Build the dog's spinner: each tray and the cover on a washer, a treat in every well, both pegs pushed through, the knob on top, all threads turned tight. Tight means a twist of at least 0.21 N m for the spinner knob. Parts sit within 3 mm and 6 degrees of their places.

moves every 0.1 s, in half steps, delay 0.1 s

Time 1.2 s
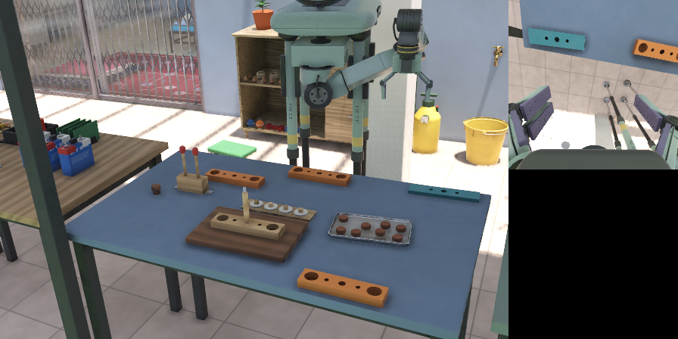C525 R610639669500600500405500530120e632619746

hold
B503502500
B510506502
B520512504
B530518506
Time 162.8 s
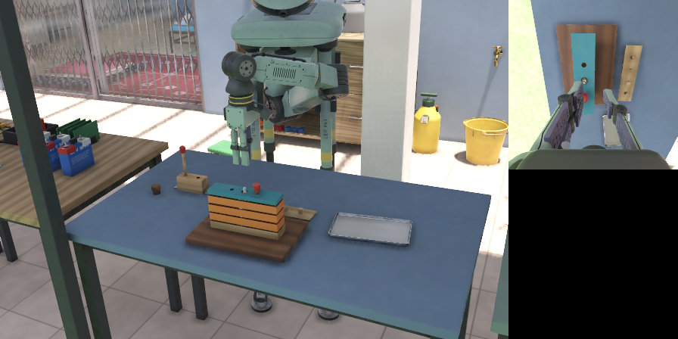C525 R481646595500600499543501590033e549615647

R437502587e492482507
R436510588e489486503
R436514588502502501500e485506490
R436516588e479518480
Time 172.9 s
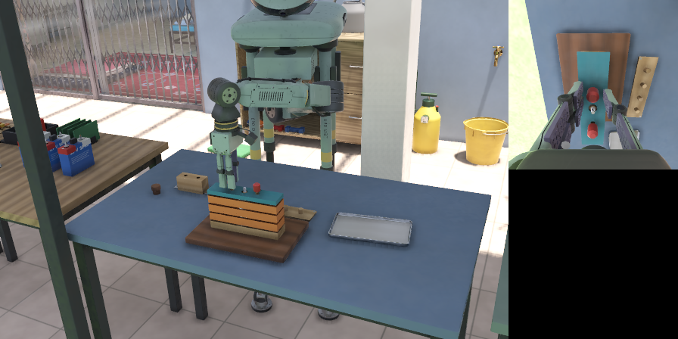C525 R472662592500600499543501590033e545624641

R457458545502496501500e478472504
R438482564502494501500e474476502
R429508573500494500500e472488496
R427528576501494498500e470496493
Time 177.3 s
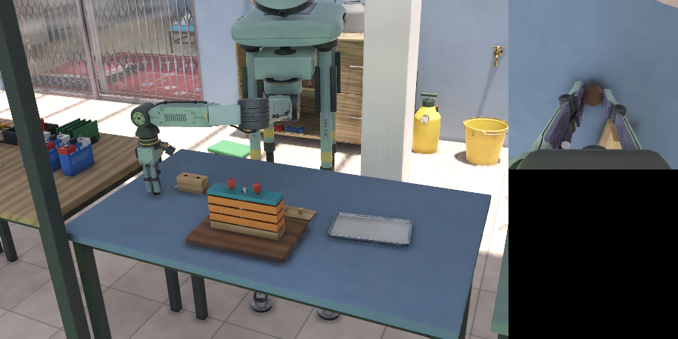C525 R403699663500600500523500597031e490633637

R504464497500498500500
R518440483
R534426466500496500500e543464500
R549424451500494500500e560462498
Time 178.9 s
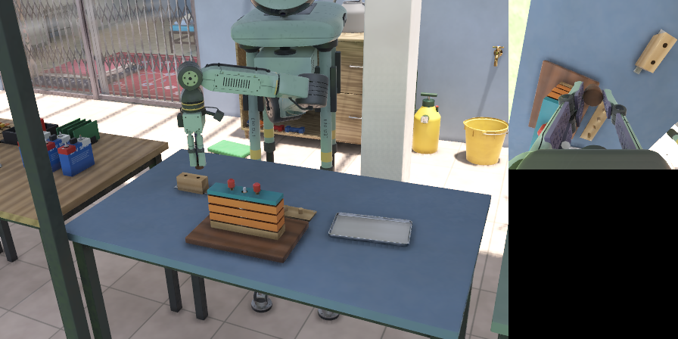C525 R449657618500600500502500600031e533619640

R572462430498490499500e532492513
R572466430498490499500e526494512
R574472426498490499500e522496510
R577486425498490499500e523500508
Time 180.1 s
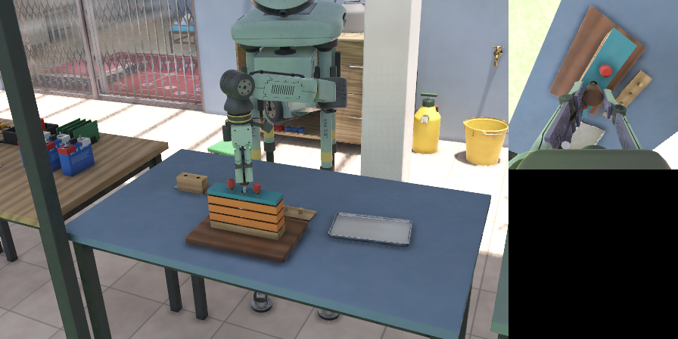C525 R481657587500600500489500599031e548623642

R500500500
R500502500
R500508500
R500514500
R500518500
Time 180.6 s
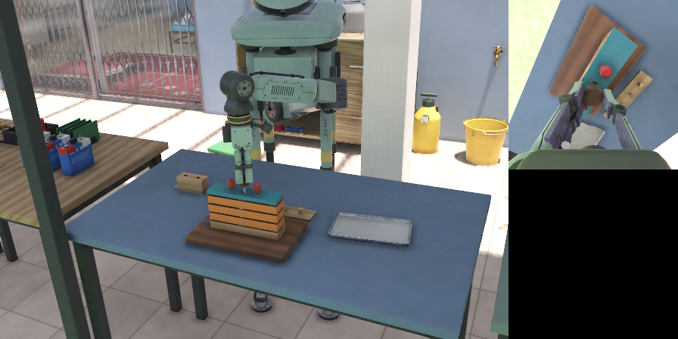C525 R481659587500600500489500599031e548623642

R500518500
R500514500
R500510500
hold
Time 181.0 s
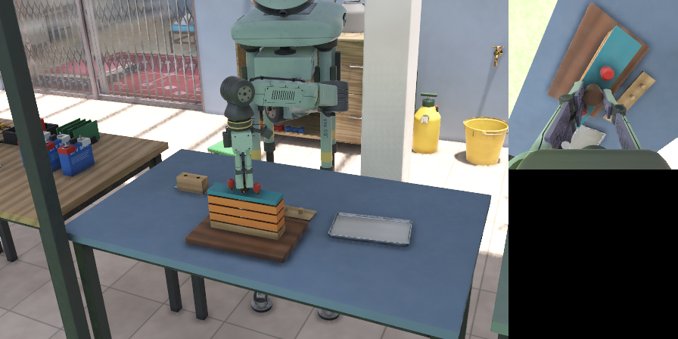C525 R481662587500600500489500599031e549625642

hold
R498500499500540500504
R498502499500580500500e498512495
R498502499500598500500
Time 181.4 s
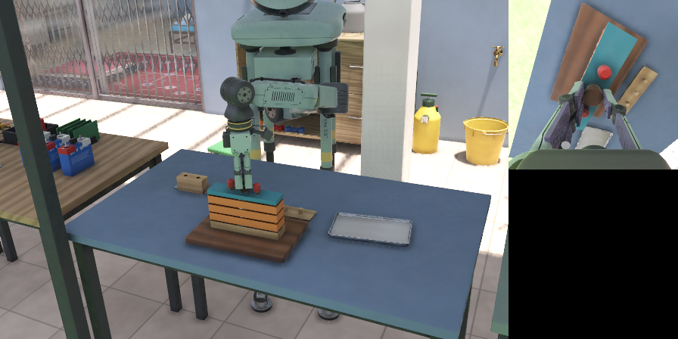C525 R481662587500600500509500600030e549626641

R500502500500598500500e498514495
R498502499500598500500e501498503
R498502499500586500510e502488505
R498502499500520500506
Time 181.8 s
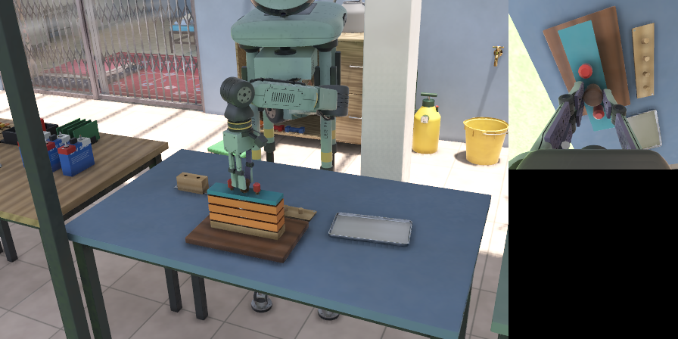C525 R481662587500600500572500569030e548628641

R498502499500444500500e501484507
R500498500500408500500
R502498501500402500500e501476510
R500500500500402500500
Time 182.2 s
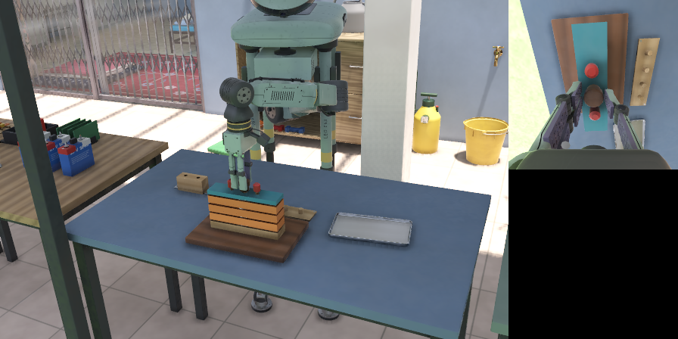C525 R481662587500600500541500591036e548625642

R500500500500414500488
R500500500500482500500e501498503
R501500498500554500500
R500500500500592500500e503516495
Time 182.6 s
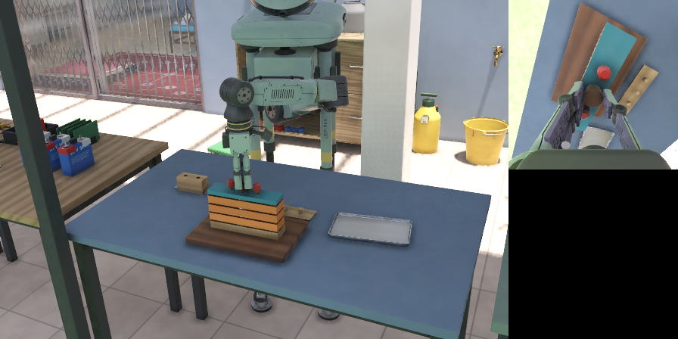C525 R481663587500600500510500600031e548622643

R500500500499598502500
R501500498499600502500e503516495
R501500498500588500510
R501500498500518500506
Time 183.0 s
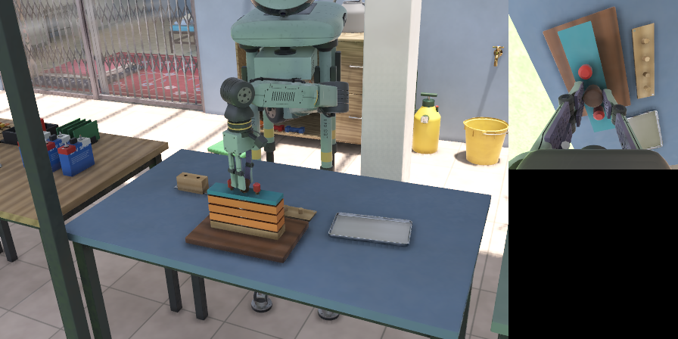C525 R481663587500600500572500570031e549626642

R498500499500446500500e500488504
R500500500500408500500
R500500500500402500500
R500500500500400500500e500478509
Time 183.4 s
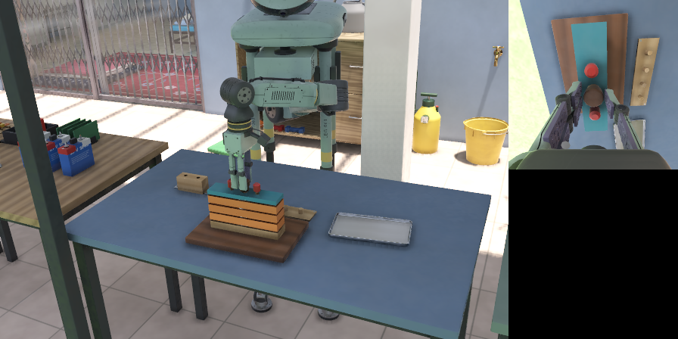C525 R481663587500600500541500591037e549625642

R500500500500414500488
R502498501500482500500
R500500500500556500500e500512496
R500500500500592500500
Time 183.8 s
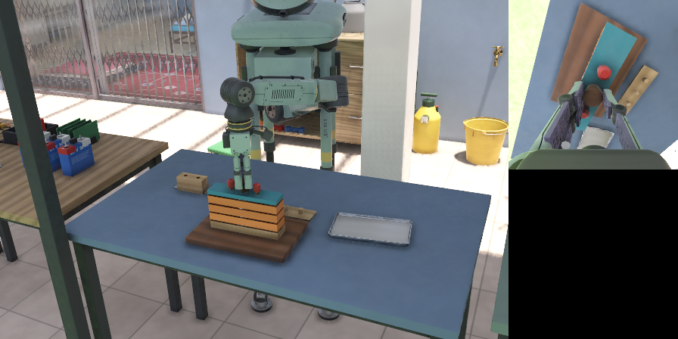C525 R481662587500600500509500600031e549622643

R500500500500598500500e501518494
R500500500500602500500
R500500500500586500510e500512496
R498500499500518500506
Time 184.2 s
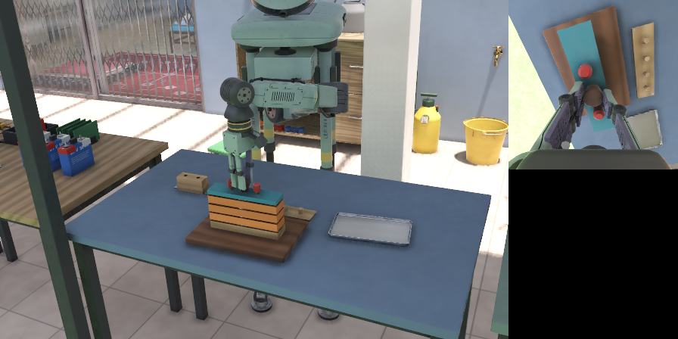C525 R481663587500600500572500569030e549626642

R498500499500450500500
R500500500500434500500e502490505
R500500500500450500500
R500500500500464500500
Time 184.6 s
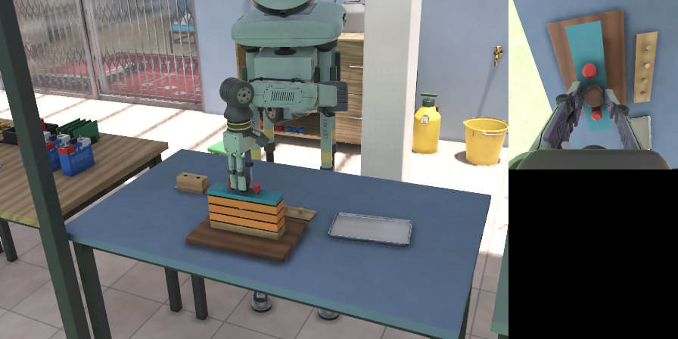C525 R481663587500600500553500585037e548625642

R500500500500468500500
R502500501500468500500e503490504
R500500500500462500500
R500500500500440500500
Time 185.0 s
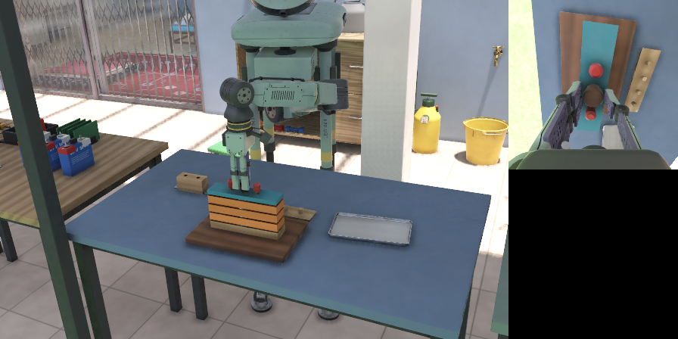C525 R481662587500600500530500595037e549624642

R500502500500430500488e501486507
R500500500500486500500
R500498500500556500500
R500500500499592502500e502520492
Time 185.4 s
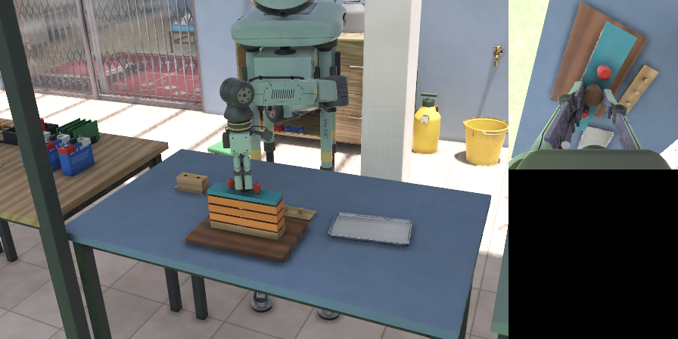C525 R481663587500600500509500600031e549622643

R500500500499600502500e503516495
R498500499500602500500
R498500499500586500510e497512494
R498500499500518500506
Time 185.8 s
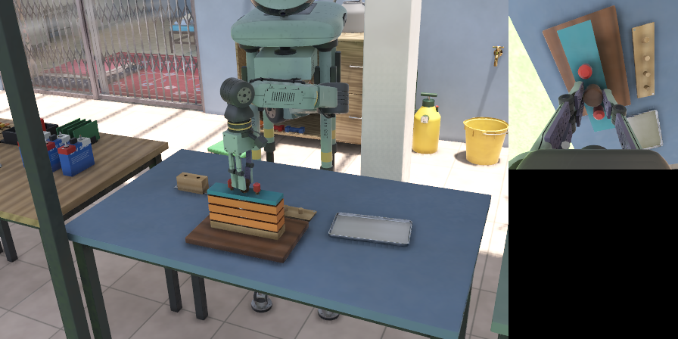C525 R481663587500600500572500569031e549626642

R500500500500444500500
R500500500500406500500e501484507
R500500500500402500500
R500500500500400500500e501478510
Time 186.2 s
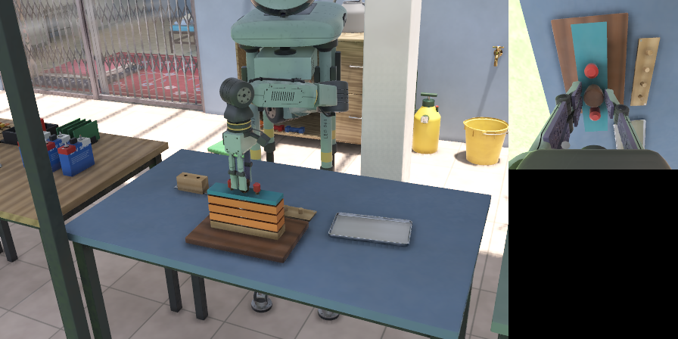C525 R481663587500600500541500591037e549625642

R500500500500414500488
R502500501500480500500
R500500500500556500500e502510496
R500500500500592500500
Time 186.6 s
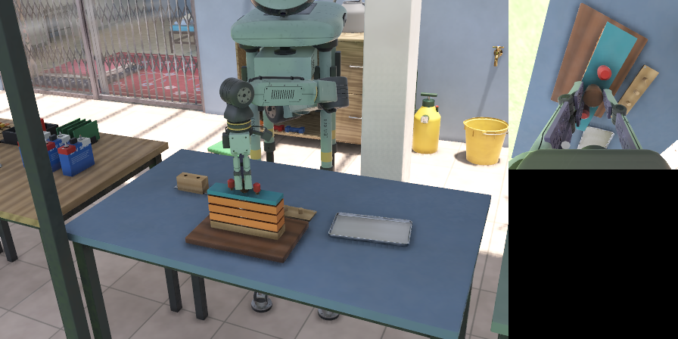C525 R481663587500600500509500600031e549623643

R500500500500598500500e501518494
R501500498502602501500
R501500498502586501510e500514496
R501500498500518500506
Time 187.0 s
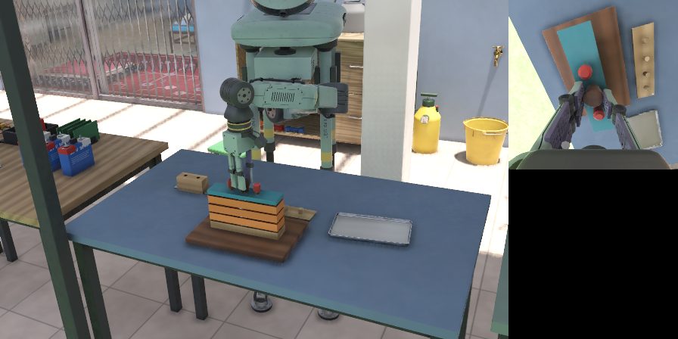C525 R481663587500600500572500569031e549626641

R498500499500444500500e502488505
R498500499500408500500
R500500500500400500500e503480511
R502500501500400500500
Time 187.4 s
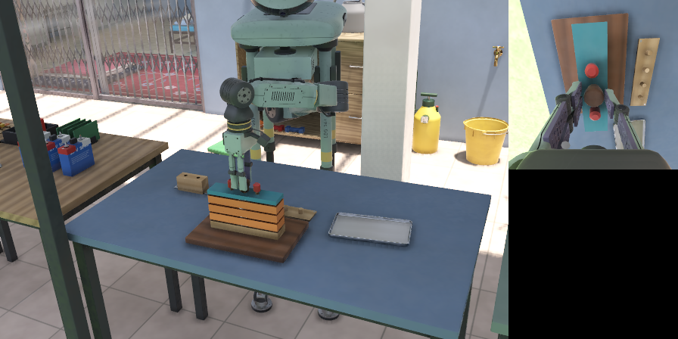C525 R481663587500600500541500591037e548625642

R500500500500414500488
R500500500500482500500e501496503
R500500500500556500500
R500500500500592500500e501516494
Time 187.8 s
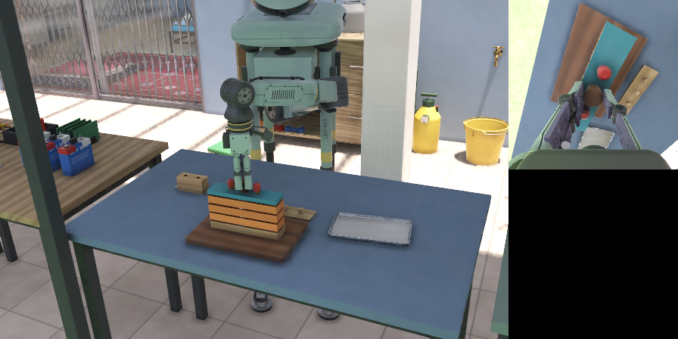C525 R481663587500600500509500600031e549622643

R500500500500600500500
R500500500500598500500e499518493
R500500500500584500510
R500500500499518502505e502498501
